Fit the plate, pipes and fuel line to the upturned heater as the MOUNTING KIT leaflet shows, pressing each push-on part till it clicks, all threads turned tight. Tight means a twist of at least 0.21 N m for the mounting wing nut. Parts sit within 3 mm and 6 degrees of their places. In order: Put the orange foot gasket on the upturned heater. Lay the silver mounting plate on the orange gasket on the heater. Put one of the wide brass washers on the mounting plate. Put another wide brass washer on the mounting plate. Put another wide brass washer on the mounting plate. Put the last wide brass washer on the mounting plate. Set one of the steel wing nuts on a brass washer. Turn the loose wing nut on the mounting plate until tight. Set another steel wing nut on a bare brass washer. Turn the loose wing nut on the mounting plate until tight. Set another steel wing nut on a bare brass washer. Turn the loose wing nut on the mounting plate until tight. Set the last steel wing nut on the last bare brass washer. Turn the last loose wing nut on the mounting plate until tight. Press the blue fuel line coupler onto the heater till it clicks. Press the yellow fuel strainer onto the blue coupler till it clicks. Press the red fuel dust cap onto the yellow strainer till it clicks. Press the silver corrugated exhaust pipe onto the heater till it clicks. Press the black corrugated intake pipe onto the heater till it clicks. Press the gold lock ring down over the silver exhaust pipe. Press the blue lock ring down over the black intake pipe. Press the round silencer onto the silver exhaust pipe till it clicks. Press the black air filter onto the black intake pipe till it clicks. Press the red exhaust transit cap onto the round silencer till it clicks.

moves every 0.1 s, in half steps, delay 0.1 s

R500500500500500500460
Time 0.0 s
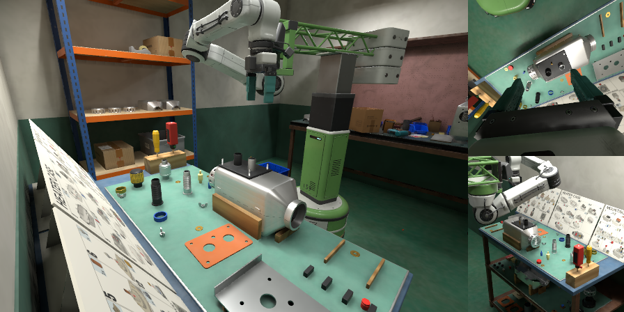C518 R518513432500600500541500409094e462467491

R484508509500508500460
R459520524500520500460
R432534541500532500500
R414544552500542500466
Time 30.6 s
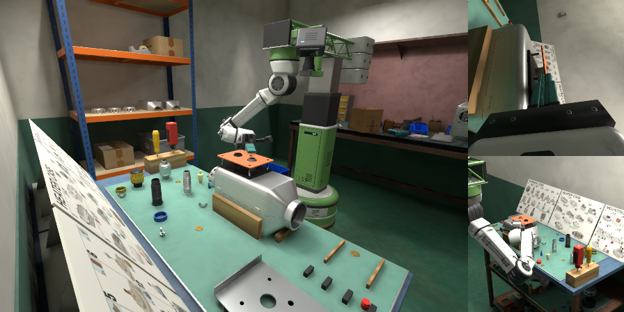C518 R515556430506500400500400500002e495559571

R502510500
R500512500
R500512500
R500510500
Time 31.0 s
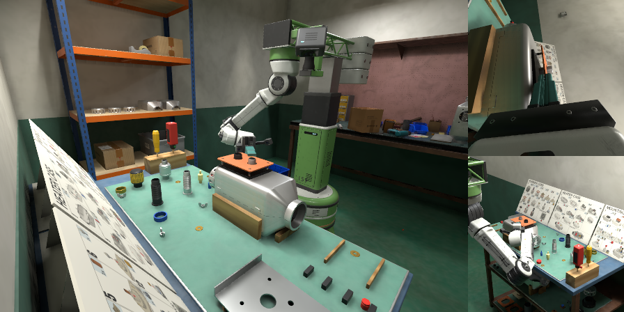C518 R515558430506500400500400500002e496559571

R500510500
hold
hold
hold
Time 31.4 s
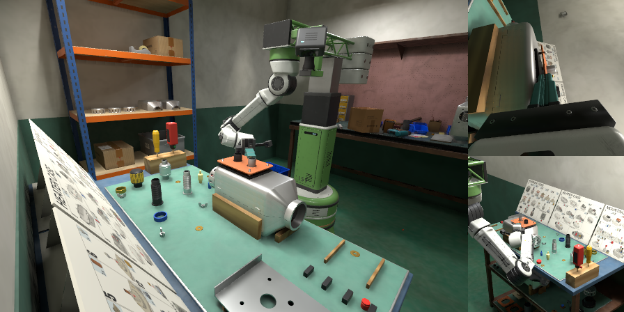C518 R515560430506500400500400500002e496560571

R502500500500500500511
hold
hold
hold
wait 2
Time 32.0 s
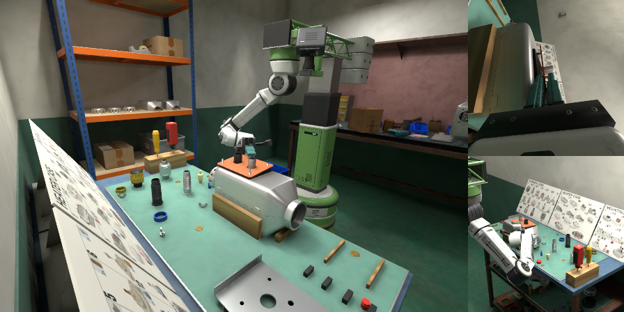C518 R515559430506499400500400501011e496560571

R500508500
R500506500
R500502500
R500500500
R502496506
R501494516
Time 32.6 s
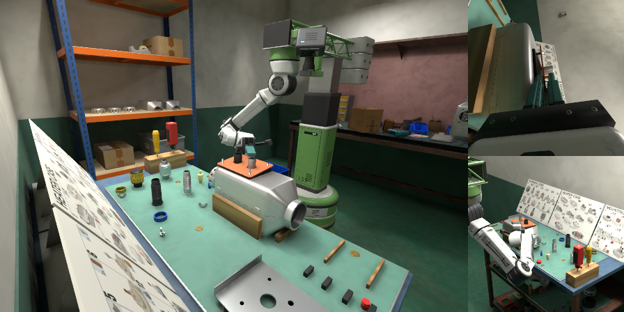C518 R515558430506500400500400500013e496559571

R499488528
R496482538
R498454534
R497416518e495488512
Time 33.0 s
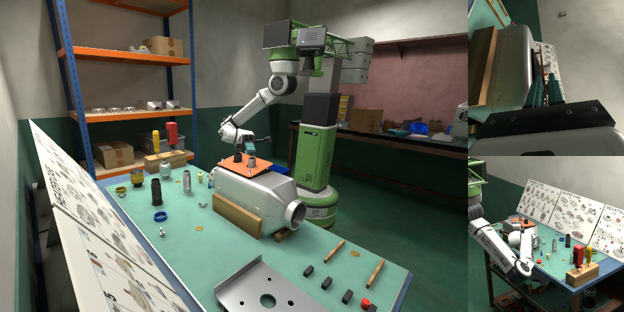C518 R514555437505500400500400500013e496555578

R500402504e492498492
R502412500e491500484
R502440500e493498486
R500472500e496500494
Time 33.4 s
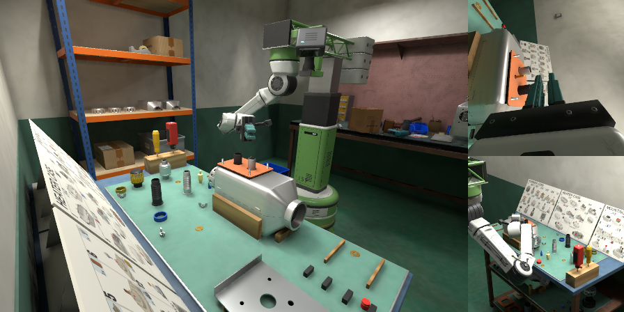C518 R515537438506500400500400500013e494554575

Re500502498
hold
hold
B502501500
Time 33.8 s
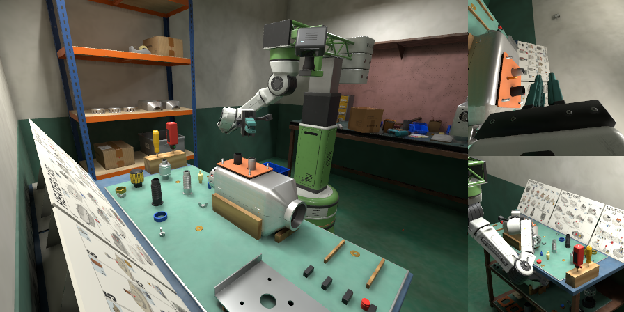C518 R514535438506500400500400500013e494555575

B508503500
B516506500
B524508500
B530510500
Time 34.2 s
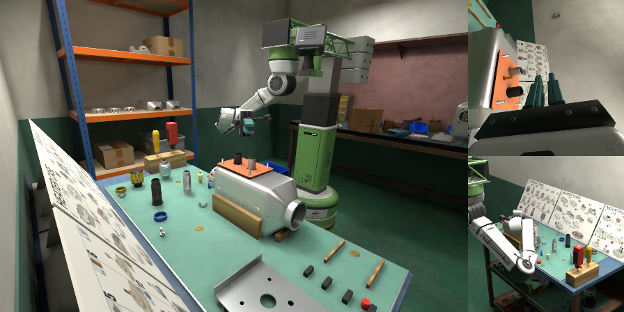C518 R511535431506500400500400500013e490555569

B534512500
B536514500
B535514500
B533512500
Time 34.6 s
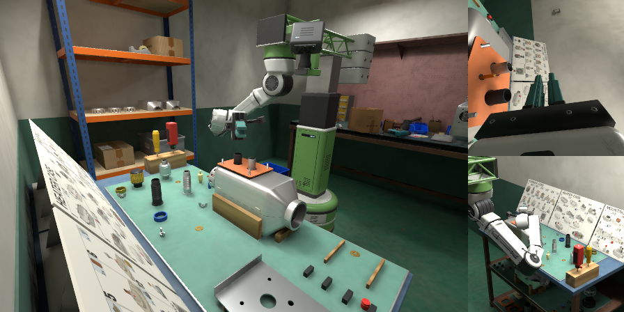C518 R504535417506500400500400500013e483555554

B529510500
B523508500
B515506500
hold
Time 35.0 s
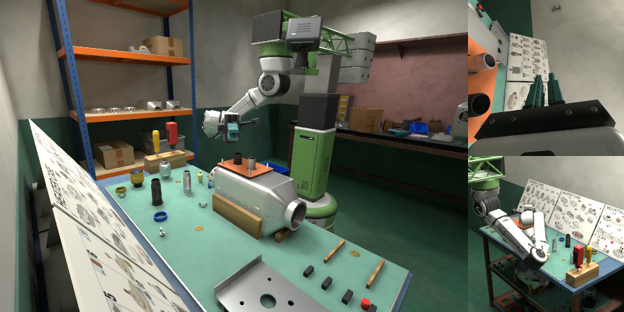C518 R498535407506500400500400500013e478555545

hold
hold
hold
hold
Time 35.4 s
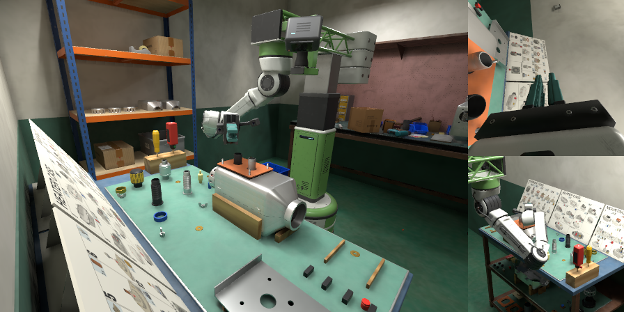C518 R498535407506500400500400500013e478555544

hold
R503504470512496501517
R507512436524490503500
R512526410534484504500
R512536402540482504500
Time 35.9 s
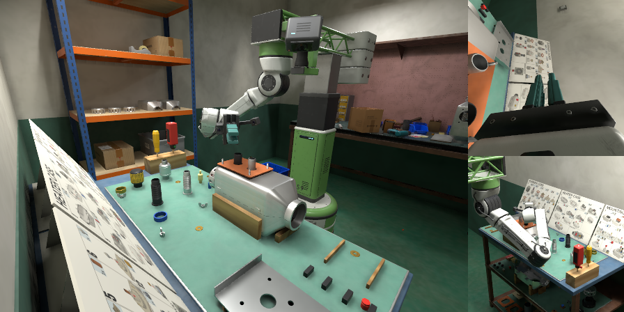C518 R499537398511511401501401489013e468550530

R514544407542482508500
R512548418542482510500
R509544444542482510500
R506536466542482512500
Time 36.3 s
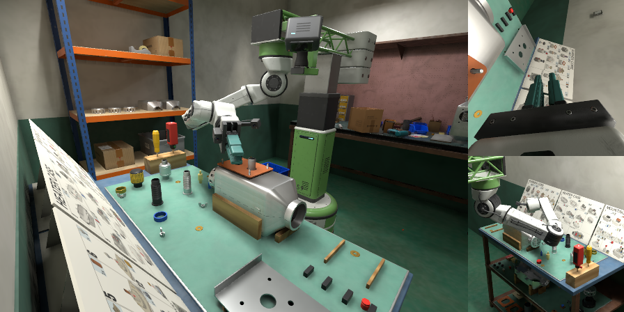C518 R502546380522541412510409460024e454530504

R503532478541482514500
R503534476541482514500
R506544466539482516500
R506554456539482518500
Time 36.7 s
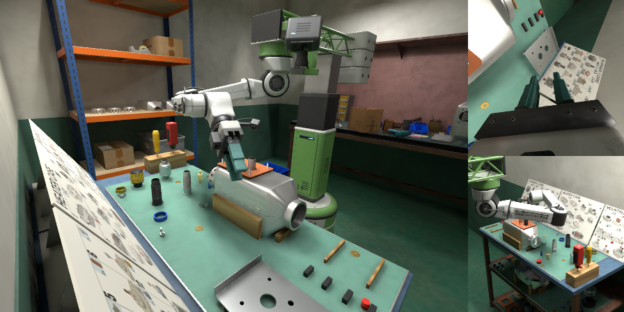C518 R503554374527568432525427437030e453515486

R504560452539482518500
R502560452539482520500
R502560452537482522500
R502558450535482522500
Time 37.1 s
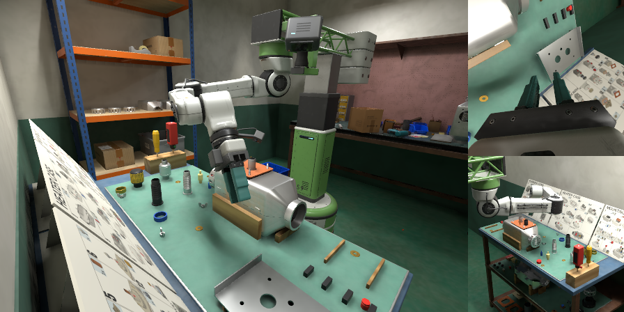C518 R504567364524588458543452424030e461510462

R500558450535482524500
R500556450535482526500
R500552452533484528500
R498550456529484525500
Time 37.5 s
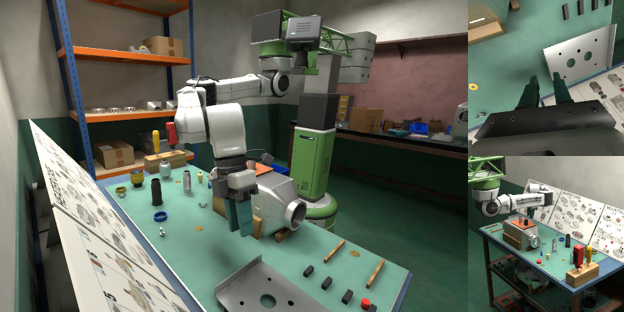C518 R504579353512598485560481422030e480509438

R497546468521488519500
R499542480513492513500
R496528490506498508500
hold
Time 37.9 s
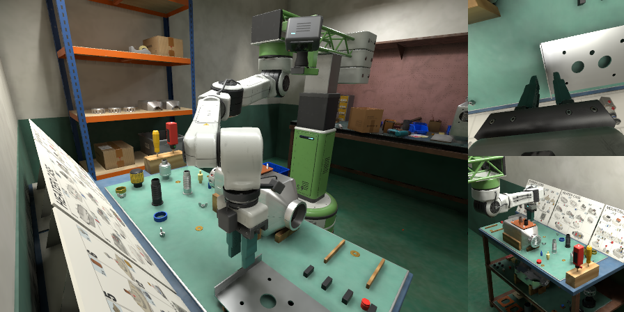C518 R504588347501600500567499426030e497513427

hold
hold
hold
hold
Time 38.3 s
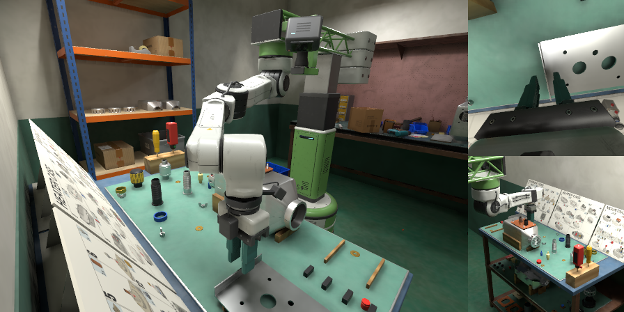C518 R504589347500600500567500426030e497513427

hold
R500500498
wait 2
R500498500
hold
R500504500
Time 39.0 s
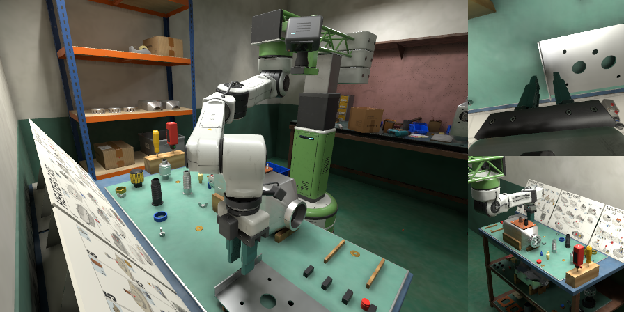C518 R504589346500600500567500426030e497513427

R500520502
R500532502500498500500
R500534502
R500526500
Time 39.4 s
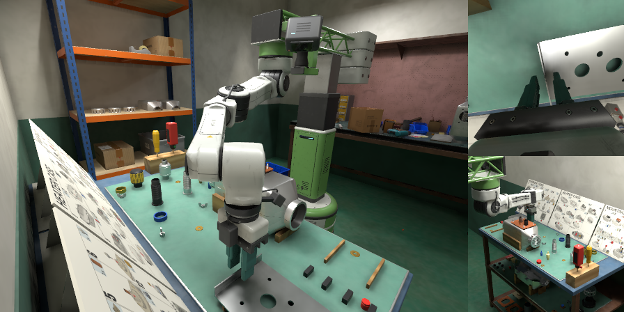C518 R504595347500600500567500426030e499516427

R500512500
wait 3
R500500500500500500470
hold
hold
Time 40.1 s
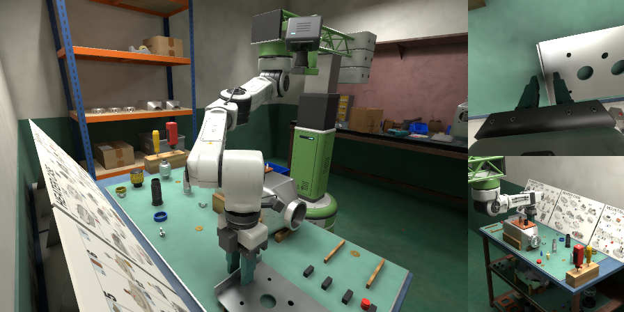C518 R503596346500600500567500426030e500517426

hold
hold
hold
hold
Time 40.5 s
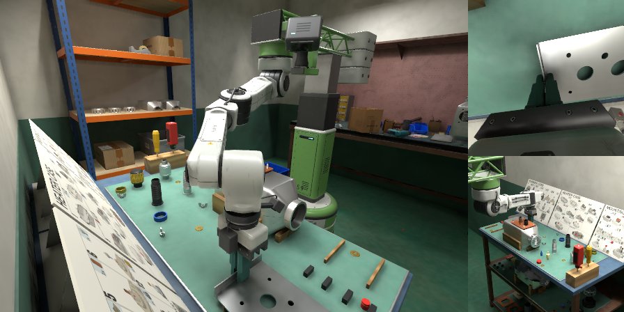C518 R504596347500600500567500426003e500517426

hold
R500496502
R500474508
R497446518
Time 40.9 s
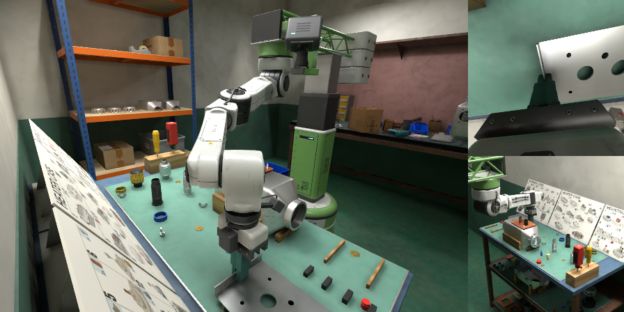C518 R504595347500600500567501426002e498516427

R494422540
R491410566
R488406580
R488406584
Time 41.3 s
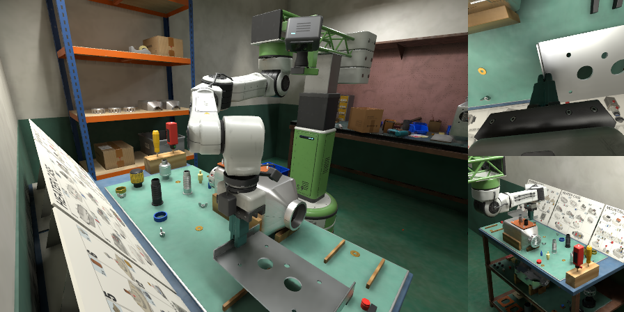C518 R502577359499600500568500426002e480503437

R488406584
R488406586
R488410588
R488414590
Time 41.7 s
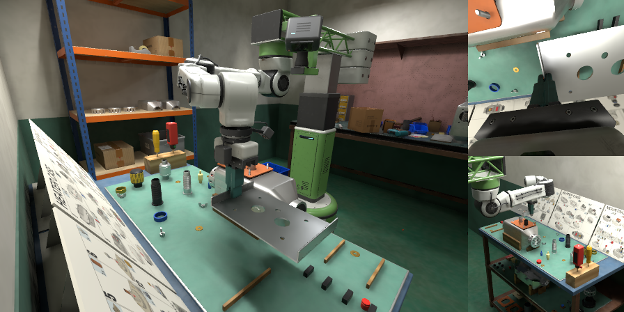C518 R499559377499600500568500426002e467490453

R488426598
R487442608
R485464617
R483482621
